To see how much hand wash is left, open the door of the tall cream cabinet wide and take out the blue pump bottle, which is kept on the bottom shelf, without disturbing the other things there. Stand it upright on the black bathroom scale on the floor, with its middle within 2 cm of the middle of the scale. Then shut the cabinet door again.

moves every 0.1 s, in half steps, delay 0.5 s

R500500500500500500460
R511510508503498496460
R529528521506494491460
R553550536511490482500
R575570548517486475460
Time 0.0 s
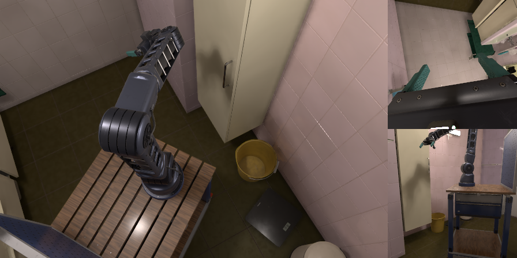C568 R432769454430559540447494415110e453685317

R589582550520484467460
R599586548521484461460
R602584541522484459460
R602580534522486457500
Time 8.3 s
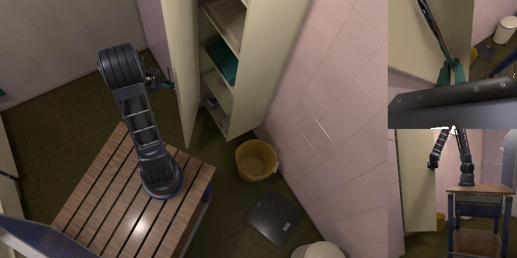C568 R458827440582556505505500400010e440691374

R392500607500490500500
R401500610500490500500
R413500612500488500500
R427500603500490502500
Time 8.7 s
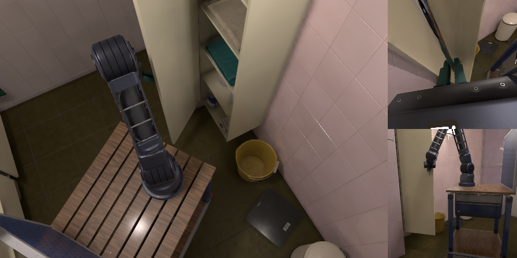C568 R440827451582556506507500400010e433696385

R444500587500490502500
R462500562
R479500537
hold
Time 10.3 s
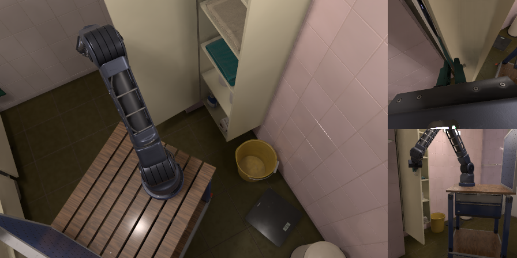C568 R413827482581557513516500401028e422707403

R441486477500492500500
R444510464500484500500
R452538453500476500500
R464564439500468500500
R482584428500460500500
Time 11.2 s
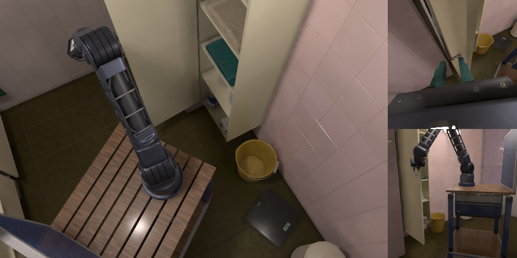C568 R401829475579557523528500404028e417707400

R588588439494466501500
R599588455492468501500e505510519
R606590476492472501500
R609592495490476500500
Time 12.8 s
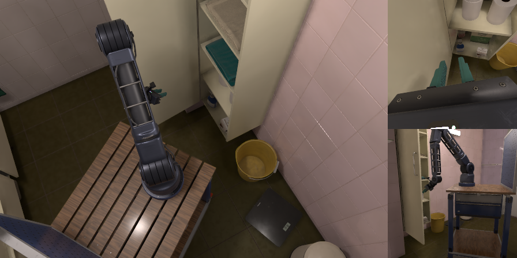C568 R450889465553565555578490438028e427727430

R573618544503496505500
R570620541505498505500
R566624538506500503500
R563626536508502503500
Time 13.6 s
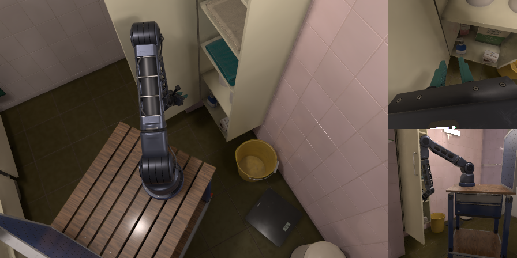C568 R475926480547567558582493443028e448764457

R536634525513508498500
R531628522511510498500
R523616516511510498500
R518594513509510497500
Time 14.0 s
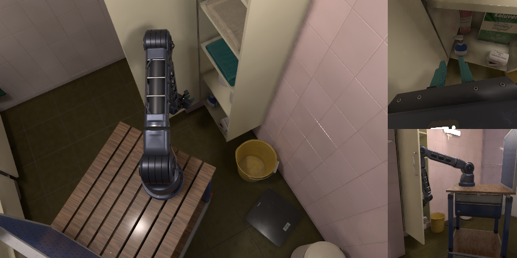C568 R485947486547565560581496441028e455787465

R511568508507508497500
hold
hold
R500504500
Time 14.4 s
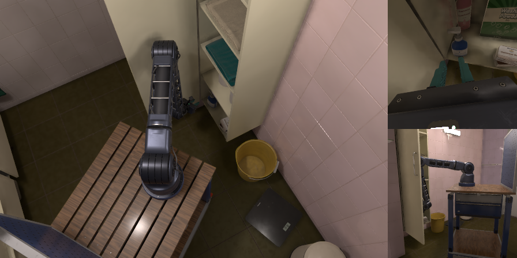C568 R491971491551560562577499437028e458811469

hold
hold
R520504516500504502518
R543508534498510502500
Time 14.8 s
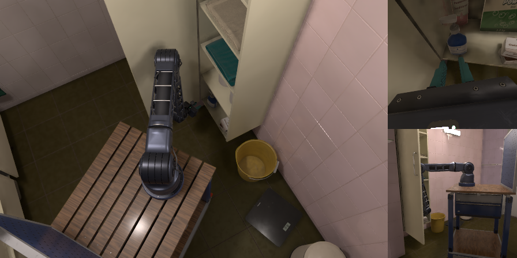C568 R493979492554557561575500434028e458821469

R569516555495514505500
R583520568493516507500
R591520571492514509500
R583518568492512509500
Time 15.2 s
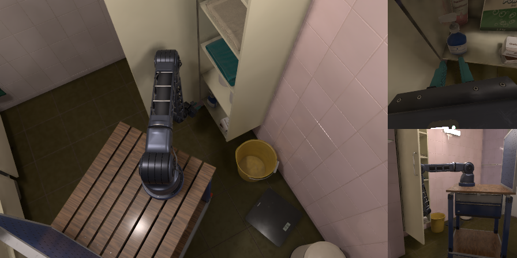C568 R493980492554558561575500434028e458821469

R573512560
R558508551495504503500
R551504544498502502500
R542502538
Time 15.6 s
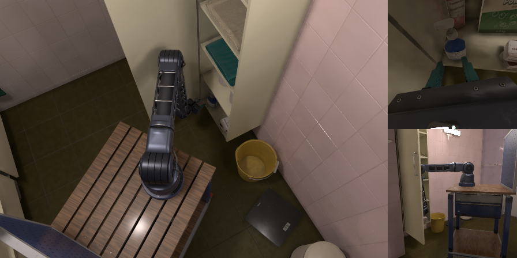C568 R504982500557560556570500428046e466822468

R530500526
hold
hold
hold
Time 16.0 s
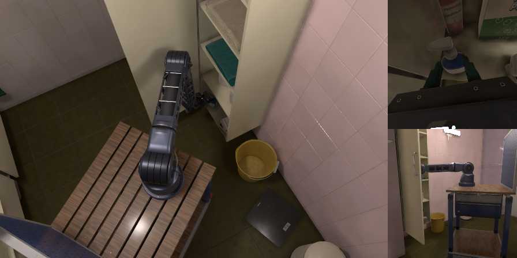C568 R515984510557564551567500425046e473823467

hold
R500500500500500500493
hold
hold
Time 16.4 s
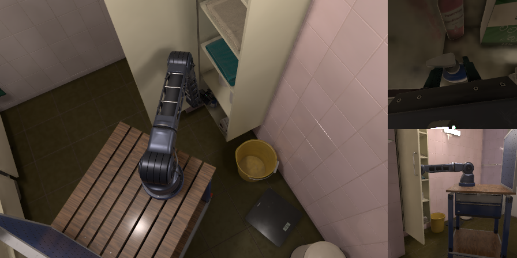C568 R520985514557564551566500425046e474823467

hold
R500498500500500500493
hold
R500500500500500500493
R500500500
hold
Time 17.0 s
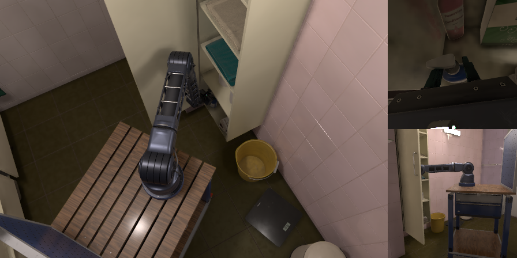C568 R520985514557564551566500425039e474823467

hold
R495494495500500500493
R484482485
R471474470
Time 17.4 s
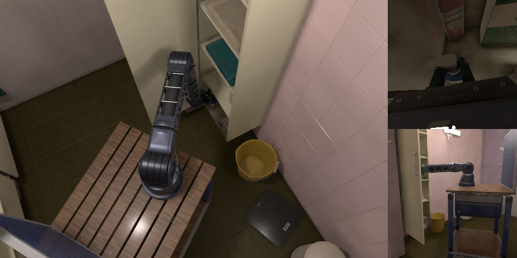C568 R520984514557564551566500425030e474823467

R457472454500502500500e487466502
R455472433500506500500
R461466410500512500500
R473454390500518500500
R490442374500524500500
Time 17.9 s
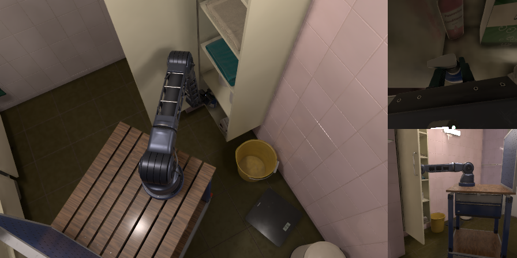C568 R518983512557564551566500425030e473821467

R506434365500530500500
R518428363500532498500
R526424364500534498500
R532420368500536498500
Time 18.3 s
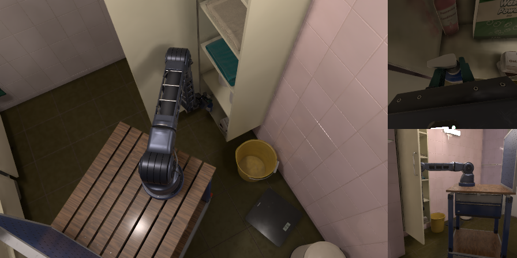C568 R511977499560565548563500422030e472814468

R537416371500536500500
R539414371500536500500
R543412374500536500500
R546410376500536498500e552422473
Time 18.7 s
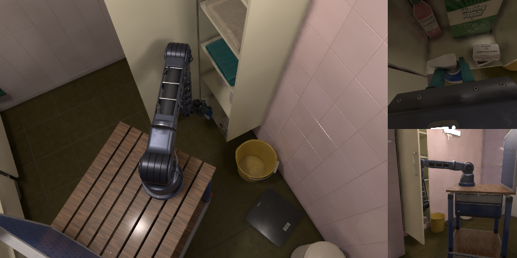C568 R513967477567564537549500413030e473804467

R550410379500536498500e555420467
R554408382500534500500
R559408387500532500500
R566408392500530500500
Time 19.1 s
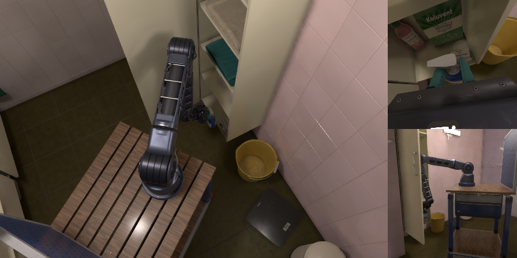C568 R519953456573565524531500405030e479792464

R569408397500526498500
R577408400500524498500
R583410401500520498500
R586414406500518500500
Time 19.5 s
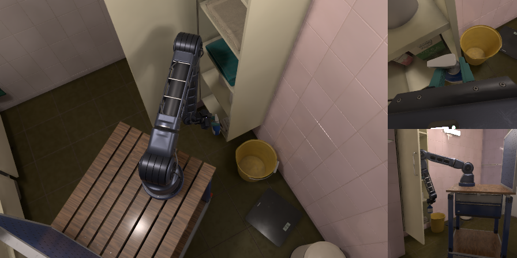C568 R527939437576565510513500401030e488778458

R592418407500514500500e572420426
R595422409500512500500
R602430408500510500500
R603438411500508498500
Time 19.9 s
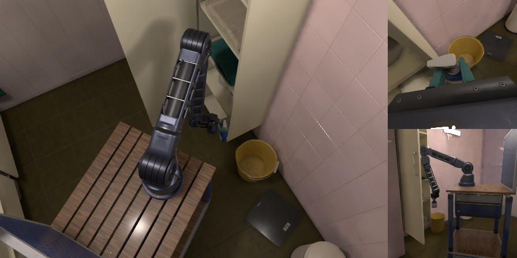C568 R539924421577564499499500400030e497764449

R589452422
R556470449
R527484476500502500500
hold
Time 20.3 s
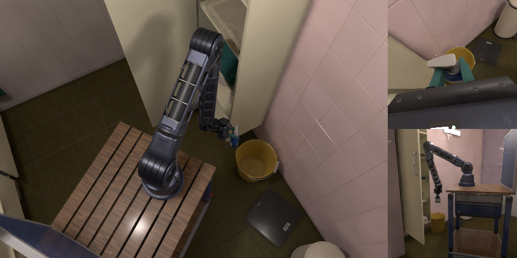C568 R554912406576565494492500400030e509751437

R502498500
hold
hold
hold
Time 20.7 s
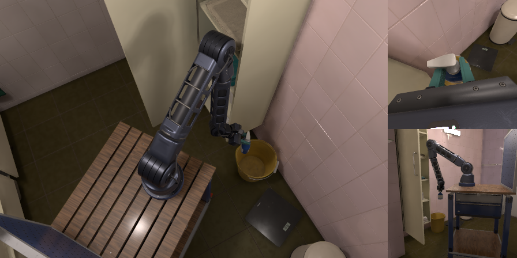C568 R565906396576564492489500401030e516746428

R534492469
R570490437500502500500
R598498408
R603514399e606524431
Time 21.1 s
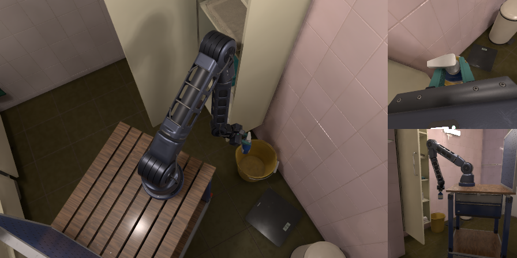C568 R565906396576564492489500401030e516746428

R597538398498502500500e614550439
R591558398
R582578405500502500500
R571590407500504500500
R564602414
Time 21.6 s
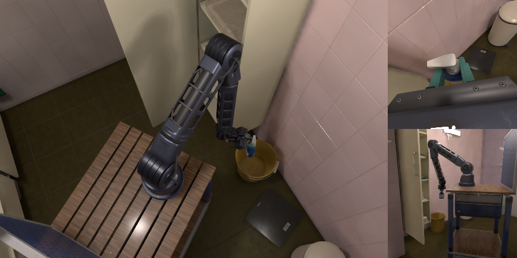C568 R576905386576565491488501401030e528746420

R557610419500504500500
R552618424
R549622428500504500500
R545626431500504500500
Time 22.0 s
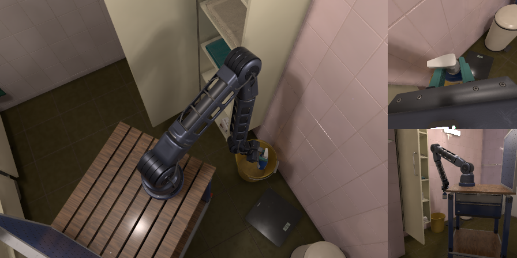C568 R591915370576564490487500401030e547759411

R542626434500506500500
R540628436
R537630440500506500500
R535632441500506500500
